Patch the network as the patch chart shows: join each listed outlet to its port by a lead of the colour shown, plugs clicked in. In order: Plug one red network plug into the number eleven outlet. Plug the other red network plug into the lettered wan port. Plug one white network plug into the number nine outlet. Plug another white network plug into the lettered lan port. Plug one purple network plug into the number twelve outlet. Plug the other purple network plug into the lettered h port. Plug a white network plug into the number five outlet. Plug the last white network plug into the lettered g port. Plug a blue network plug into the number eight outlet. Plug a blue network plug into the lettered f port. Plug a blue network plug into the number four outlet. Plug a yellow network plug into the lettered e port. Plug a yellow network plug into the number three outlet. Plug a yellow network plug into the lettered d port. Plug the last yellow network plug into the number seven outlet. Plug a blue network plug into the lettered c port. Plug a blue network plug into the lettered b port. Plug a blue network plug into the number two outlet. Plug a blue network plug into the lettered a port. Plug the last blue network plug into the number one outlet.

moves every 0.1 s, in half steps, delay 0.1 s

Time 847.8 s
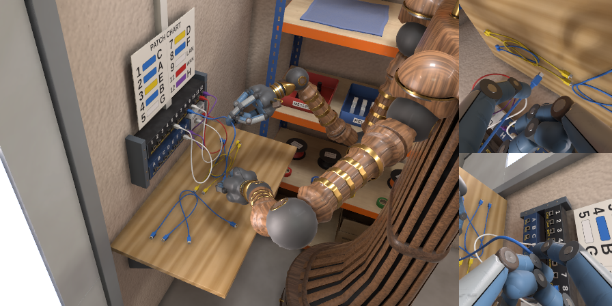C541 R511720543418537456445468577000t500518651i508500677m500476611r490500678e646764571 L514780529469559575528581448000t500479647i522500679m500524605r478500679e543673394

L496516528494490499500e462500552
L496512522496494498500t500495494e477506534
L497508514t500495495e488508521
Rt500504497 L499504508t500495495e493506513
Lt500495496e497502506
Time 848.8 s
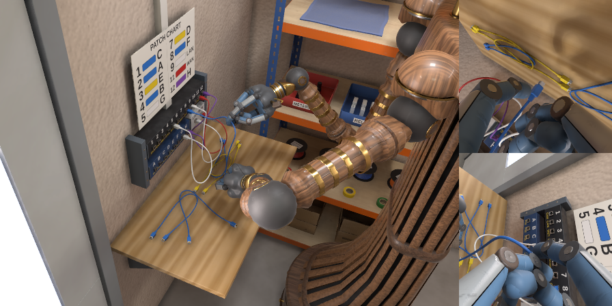C541 R511720543418537456445468577000t500517653i508500677m500476611r490500678e647764571 L512784535465562570533578447000t500479648i522500679m500524605r478500679e533673406

Rt500505493 L499504508t500495493
L497506512500496500500
Rt500504495 L497508514t500495494
L497510514500496500500t500495495
L497508512500496500500
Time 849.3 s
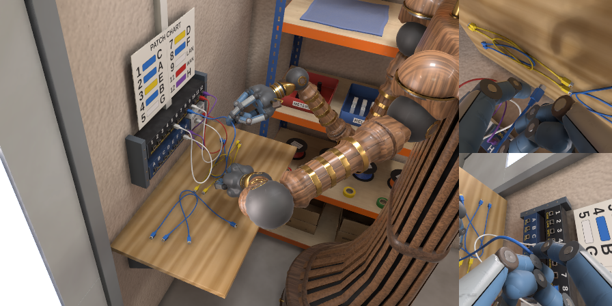C541 R511720543418537456445468577000t500518650i508500677m500476611r490500678e647764571 L511786538463562569535578448000t500479647i522500679m500524604r478500679e532676409

L499506510498496500500t500495496
Rt500504497 L501502506
hold
Rt500504497 Lt500495492
Rt500503498
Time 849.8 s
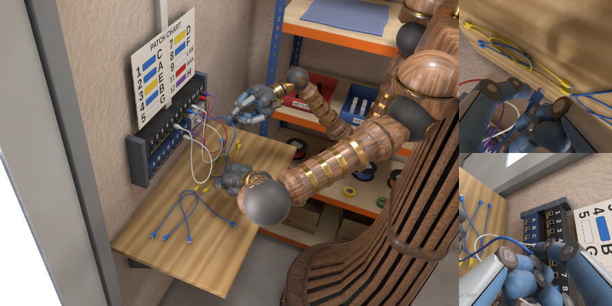C541 R511720543418537456445468577000t500518652i508500677m500476611r490500678e647764571 L510788539461563568536578448000t500479649i522500679m500524605r478500679e531677412

Rt500503498 Lt500495492
Rt500504497 Lt500495493
Rt500505494 Li492500499r508500499
Rt500505493 Lt500495494
Lt500495495
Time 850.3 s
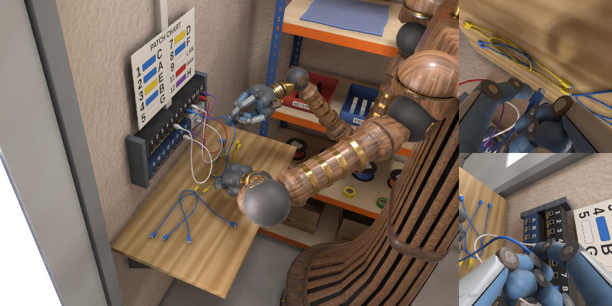C541 R511720543418537456445468577000t500517652i508500677m500476611r490500678e647764571 L510788539461563568536578448000t500479647i519500679m500524604r481500679e531677412

Lt500495495i492500499r508500499
Lt500495496i492500499r508500499
Lt500495495i492499499
Lt500495492r508500499
Rt500504497 Lt500495492i490499497r509500497
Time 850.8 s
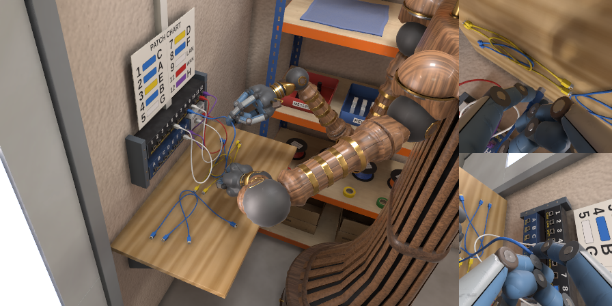C541 R511720543418537456445468577000t500518650i508500677m500476611r490500678e647764571 L510788539461563568536578448000t500479649i514500681m500524605r487500680e531677412

Lt500495492i487499494r513500495
Rt500504497 Lt500495493i483499491r516500491
Rt500503498 Li484500491
Rt500503498
Rt500504497
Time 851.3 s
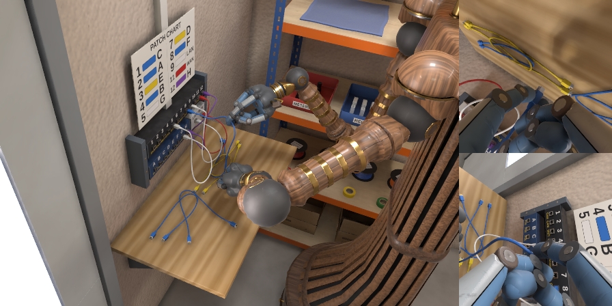C541 R511720543418537456445468577000t500517653i508500677m500476611r490500678e647764571 L510788539461563568536578448000t500479646i513499681m500524604r488500681e531677412

Rt500505494 L502498502500502502500
Rt500505493 L502496500499504506500
L502492496495506510500
L501488494491510513500e483468516
L499486492487514517500e480460520
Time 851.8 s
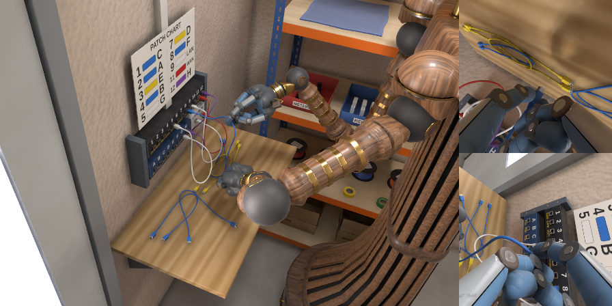C541 R511720543418537456445468577000t500518650i508500677m500476611r490500678e647764571 L510787538461562568530578445000t500479646i513499681m500524605r487500681e531677412

L499484490486516521500e485464513
L501482488484518525500e493474507
Rt500504497 L501482488484518525500e498482500
L501482488484518524500e501486494
Rt500504497 L501482488484518524500e503488492
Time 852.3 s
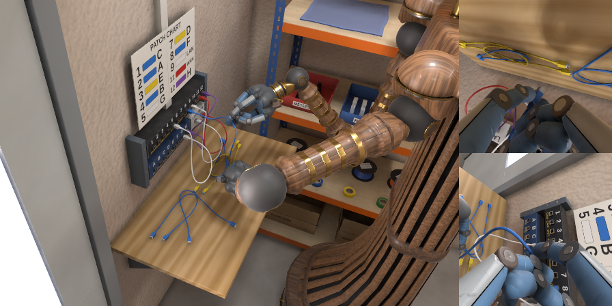C541 R511720543418537456445468577000t500518651i508500677m500476611r490500678e647764571 L509783535458563565503573432000t500479646i513499681m500524604r487500681e528668414

Rt500503497 L499482488486518525500e503488492
Rt500503498 L499482488486518525500e505490490
Rt500504497 L499484488486518525500e510498481
Rt500505494 L499482488490516527500e516508475
Rt500505493 L497480486493516529500e525516462
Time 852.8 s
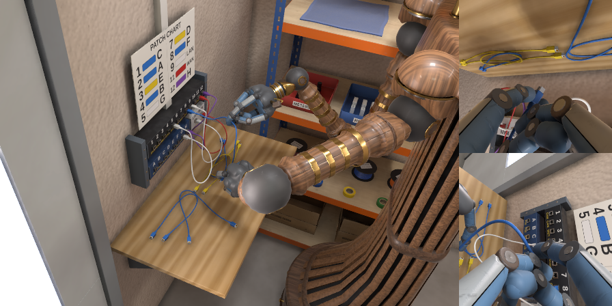C541 R511720543418537456445468577000t500517653i508500677m500476611r490500678e647763571 L508779531455562564477561425000t500479646i513499681m500524605r487500681e529665410

L495478484495514531500e536530451
L492478483499514530500e547540444
L492478483499514530500e548538448
L490478483499512532500e540528456
L492478483499512532500e542530458
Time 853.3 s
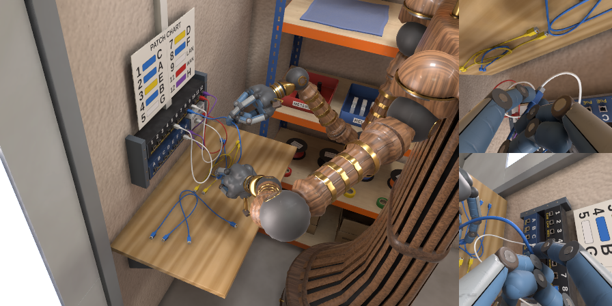C541 R511720543418537456445468577000t500518650i508500677m500476611r490500678e647764571 L505772526447550569448545428000t500479646i513500681m500524604r487500681e539672398

Rt500504497 L492478483499514532500e558540449
L490478483501514532500e564548450
Rt500504497 L490478483501512530500e553536461
Rt500503498 L493482487500510526500e540526472
Rt500503498 L495484490500508520500e530520481
